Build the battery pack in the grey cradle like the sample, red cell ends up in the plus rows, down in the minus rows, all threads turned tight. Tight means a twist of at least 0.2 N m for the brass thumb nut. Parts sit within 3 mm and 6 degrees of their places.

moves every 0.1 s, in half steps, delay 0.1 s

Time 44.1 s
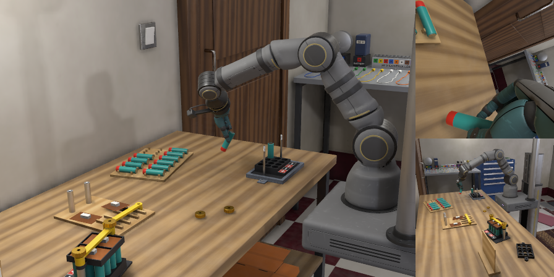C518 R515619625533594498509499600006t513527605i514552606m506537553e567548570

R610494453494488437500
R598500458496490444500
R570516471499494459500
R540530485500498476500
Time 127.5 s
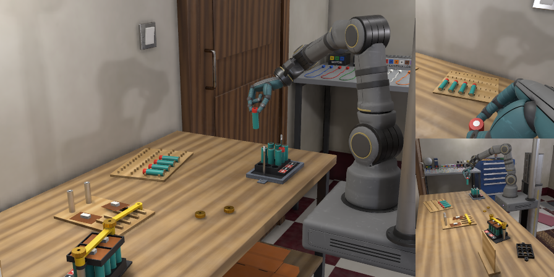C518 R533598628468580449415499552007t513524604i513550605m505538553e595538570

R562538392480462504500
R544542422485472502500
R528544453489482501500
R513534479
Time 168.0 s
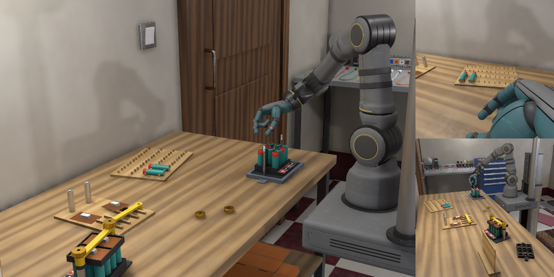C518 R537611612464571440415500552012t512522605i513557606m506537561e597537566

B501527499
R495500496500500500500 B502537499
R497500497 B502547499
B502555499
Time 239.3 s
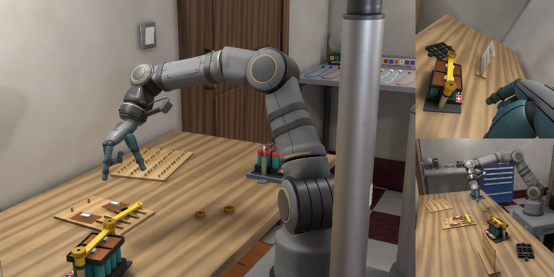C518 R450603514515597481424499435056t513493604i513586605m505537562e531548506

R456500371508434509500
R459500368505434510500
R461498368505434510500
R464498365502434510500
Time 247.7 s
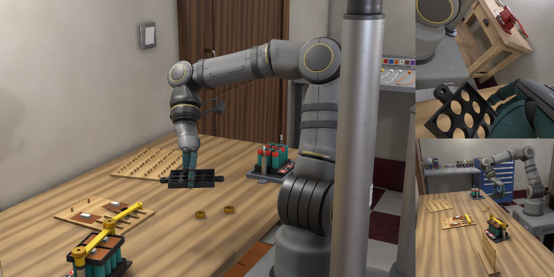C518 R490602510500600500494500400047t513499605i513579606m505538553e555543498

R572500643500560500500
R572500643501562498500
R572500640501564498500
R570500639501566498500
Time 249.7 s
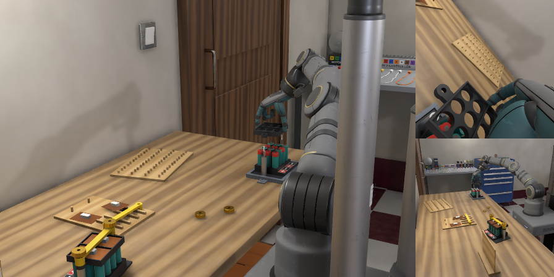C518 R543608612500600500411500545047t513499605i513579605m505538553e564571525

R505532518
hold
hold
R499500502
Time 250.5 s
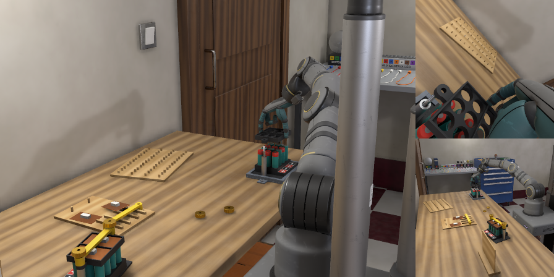C518 R545613616500600500415500552047t513499605i513579605m505538553e564575527

R497504495
R498506496
R498506499
R498506499
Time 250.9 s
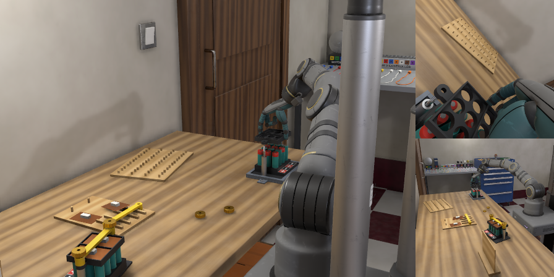C518 R545614615500600501414500551047t513499605i513579605m505538553e565573526

R498506499
R499508502
R499508502
R499506502t499514501
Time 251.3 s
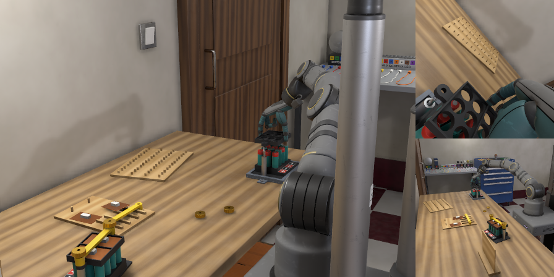C518 R545616615500600501414500551047t513499605i513579605m505538553e565573526

R498504499
hold
R498500499
hold
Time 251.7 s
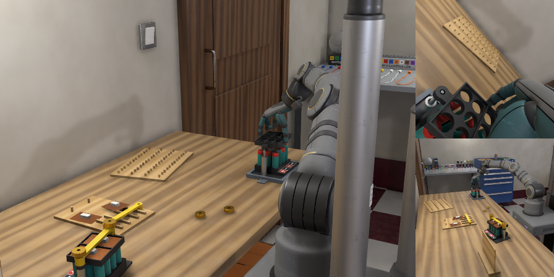C518 R545617615500600501414500551047t512499605i513579605m505538553e566573526

hold
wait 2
R497500497
hold
hold
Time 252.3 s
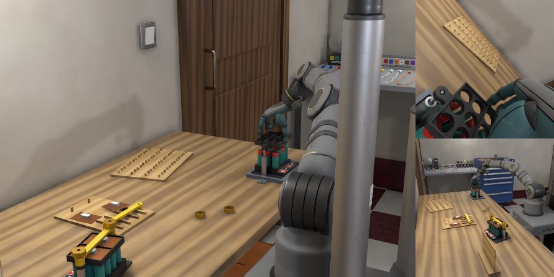C518 R545617615500600501414500551047t512499605i513579605m505538553e566573526

hold
R497500500
R496500502
Rt502514501
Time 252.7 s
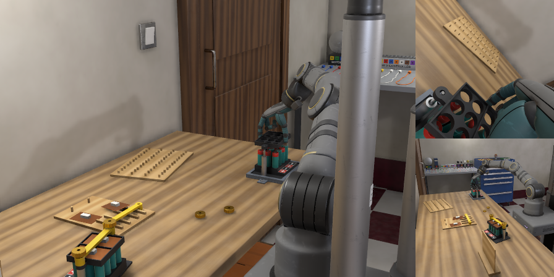C518 R544617615500600501414500551047t512499605i513579605m505538553e566572525

R497500497
hold
R501500496
R501500498
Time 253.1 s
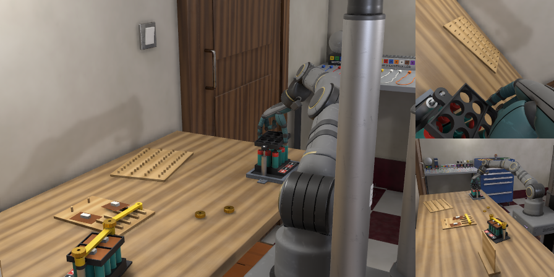C518 R544617615500600501414500551047t512499605i513579605m505538553e566572525

R502500501
R500500503
R499500504
R496500502
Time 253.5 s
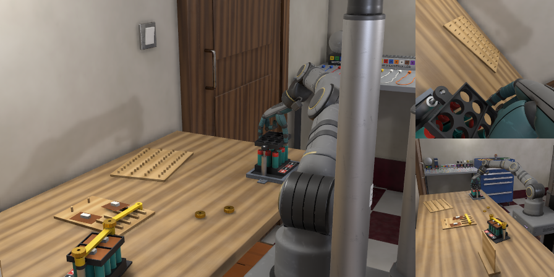C518 R545617615500600501414500551047t513499605i513579605m505538553e566572525

hold
hold
R498498499
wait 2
R498500499
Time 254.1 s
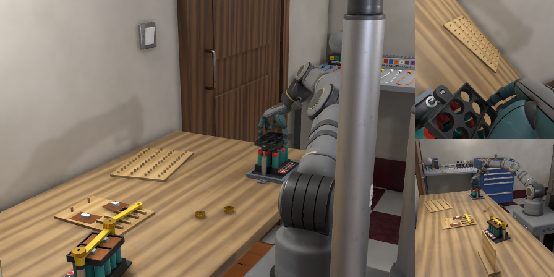C518 R544617615500600501414500551047t513498605i513579605m505538553e566573525

hold
hold
R498502499
R498508499
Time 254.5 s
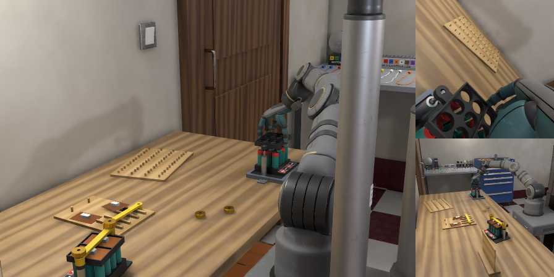C518 R545617615500600501414500551047t513498605i513579605m505538553e566572525

R498514499
R497520500
R497524500
R498526499t499514501
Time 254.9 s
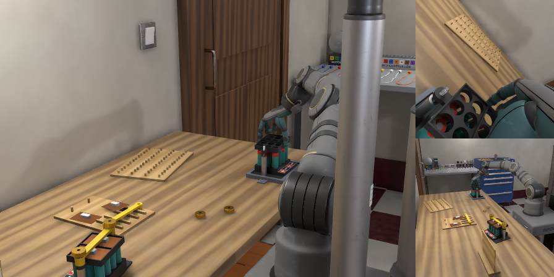C518 R544620615500600501414500551047t513498605i512579605m505538553e566573525

R498522499
R499516502
hold
hold
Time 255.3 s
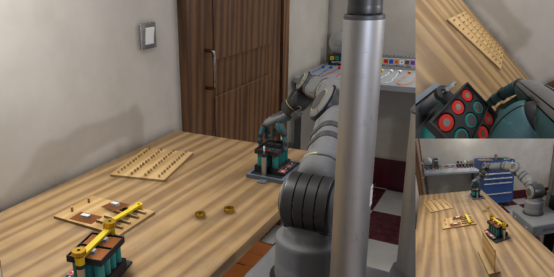C518 R544624615500600501414500551047t512498605i512579605m505538553e567573525

R498500499
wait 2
Rt501511501i501489501
Rt500504500i500496500
Rt500499500i500501500
R499498502t500499500i500501500
R499484502t500498500i500502500
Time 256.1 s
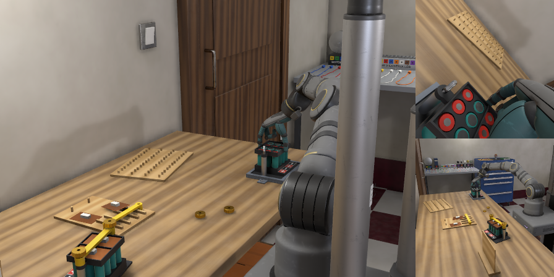C518 R544624615500600501414500551049t512497604i512580605m505538553e567573525

R498468499t500498500i500502500
R498456499t500498500i500503500
R498456499i500503500m500499502
R499470502m500499505
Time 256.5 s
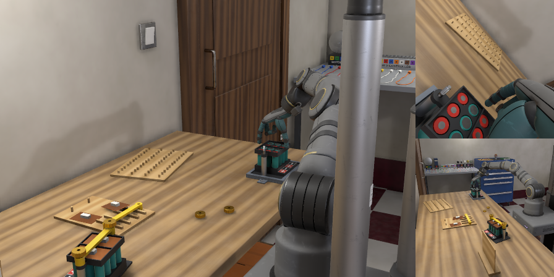C518 R544620615500600501414500551053t512495604i512583605m505538553e566573525

Rm500500505
R498496499m500500505
Rm500500505
hold
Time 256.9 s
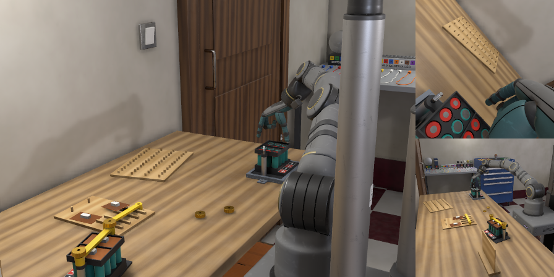C518 R544616615500600501414500551054t512494604i512585605m505537558e565572525

R496500499t500503500i500497500
R477500496t500509500i500491500m500500501
R453502493498502499500t500512500i500488500e497484492
R417502486500504497500t500511500i500489500
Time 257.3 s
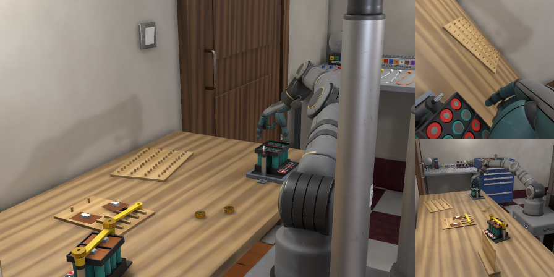C518 R544616615500600501414500551049t512497605i512581605m505537562e566572525

R388504482500506497500t500511500i500488500
R366504473500506497500t500511500i500489500
R358504468498506496500t500502500i500498500
R354504463500508494500t501506499i501494499m500500499
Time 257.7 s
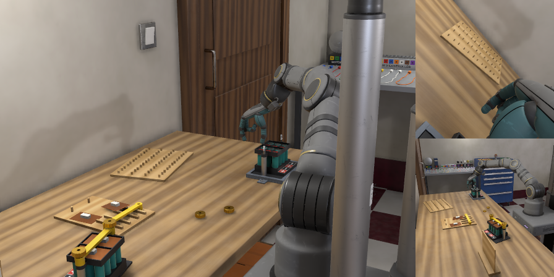C518 R527617612502600501416501554028t512511605i512566605m505537562e562566523

R356504459500508494500t500501500i500497500m500500501
R358506453500508494500t500503500
R359506446498508496500t500501500m500500501
R364506437500508497500t501508499i501493499m500500498
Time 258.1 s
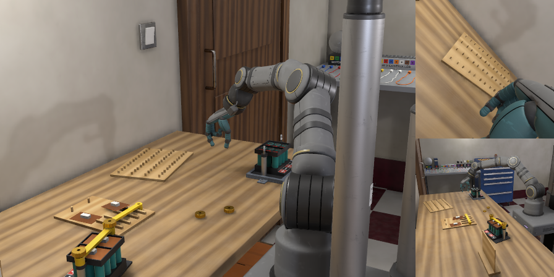C518 R502618605506600500418504558022t513514604i513562605m505537562e551559520

R368506429500508497500t500501500i500498500m500500499
R374504422498508496500t500501500i500501500m500500501
R377504416498506496500m500500501
R381504409498506496500
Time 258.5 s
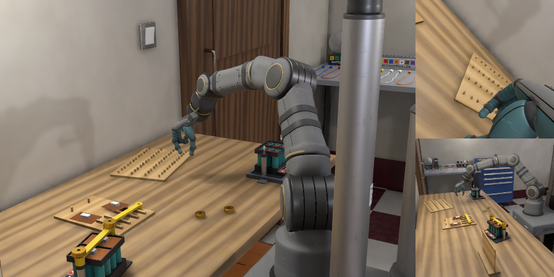C518 R478619593508600499422507562018t513518604i513559605m505537562e540554516

R386506403498506496500
R391508399498508496500
R398510398498508496500
R406516401500508497500e451496468
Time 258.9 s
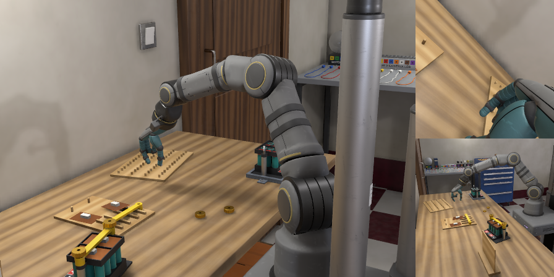C518 R461620578510599498424509564019t513517604i513562605m505537562e529551509

R414520406500506497500
R423526414500506497500
R432530422
R451536444498504499500
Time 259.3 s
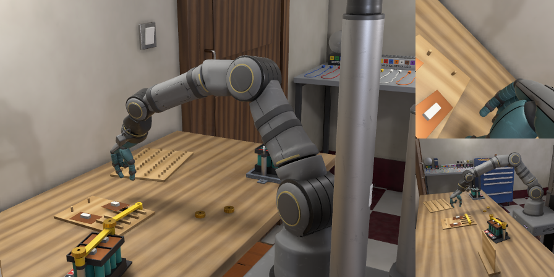C518 R444623561512599497427511567019t513517604i513562605m505537562e520551503

R471538466
R488528487
hold
hold
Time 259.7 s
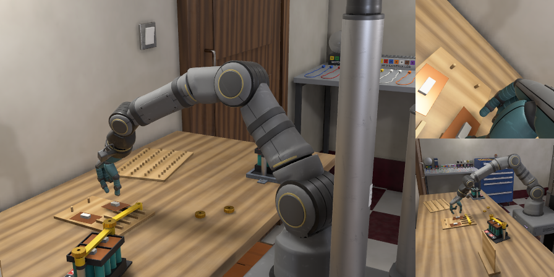C518 R436629552513599496429512569019t513517604i513562605m505537562e515553502

R502500501
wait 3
R502500501
R503500503
hold
R502498501
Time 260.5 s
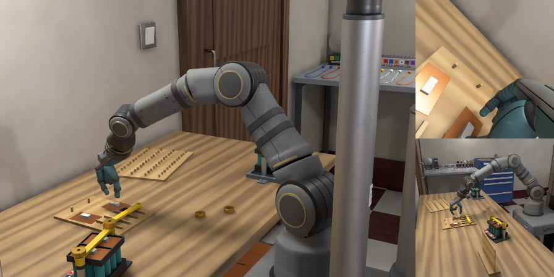C518 R436630551513599496429512569019t513517604i513562605m505537562e515553502

hold
hold
R503514503
R506530505
R506540505
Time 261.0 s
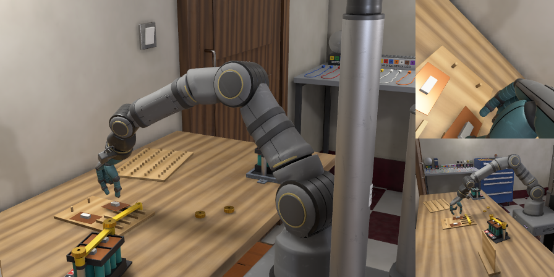C518 R436630552513599496429512569019t513517604i513562605m505537562e515553502

R503534503
R502522501
hold
hold
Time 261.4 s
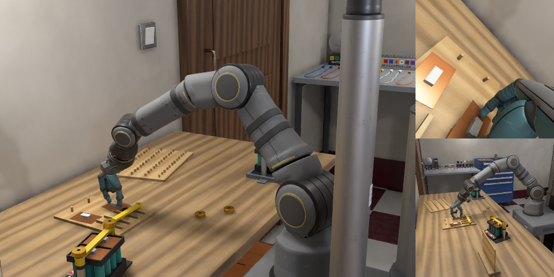C518 R437636552513599496429512569019t513517604i513562605m505537562e514554503

R502502501500500497500
hold
hold
hold
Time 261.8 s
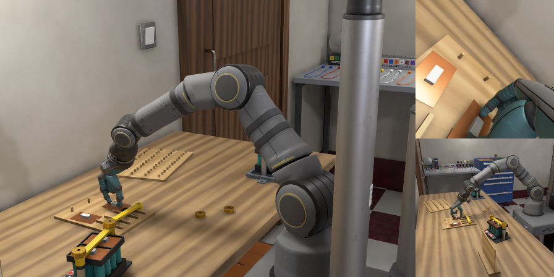C518 R437636552514599496429513569019t513517604i513562605m505537562e514554503

Rt500503500i500497500
Rt500505500i500495500
hold
Rt500505500i500495500
Rt500504500i500495500
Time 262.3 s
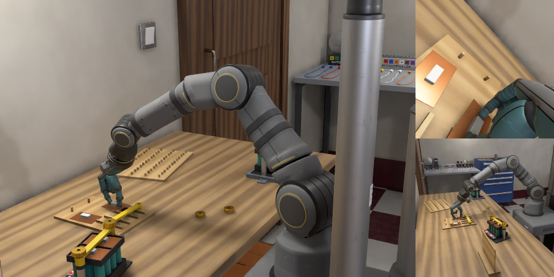C518 R437636552514599496429513569015t513520604i513558605m505537562e514554503

Rt500504500i500495500
Rt499500500i500498500
Rt500504499i501495499m500500499
Rt500508498i501492498m500500497
hold
R500498500t501509498i501491498m500500497
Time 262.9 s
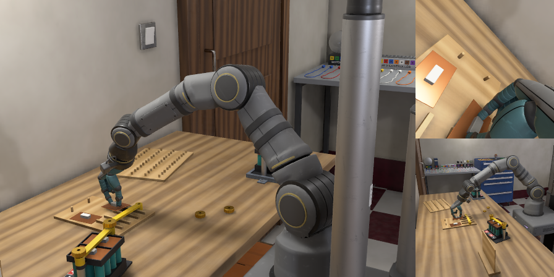C518 R437636552514599496429513569012t513522605i513555606m505537562e514554503

R502484501m500500497
R505464504
R521436513500500503500
R541416523500498503500m500500497
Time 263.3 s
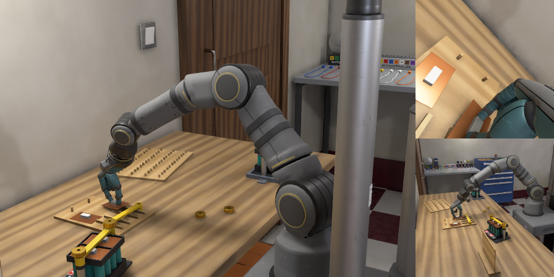C518 R437634552514599496429513569011t513522604i513554606m505537558e514554502

R565396535500496503500
R581390544500494503500
R600402556500494503500m500500498
R616424565502494504500
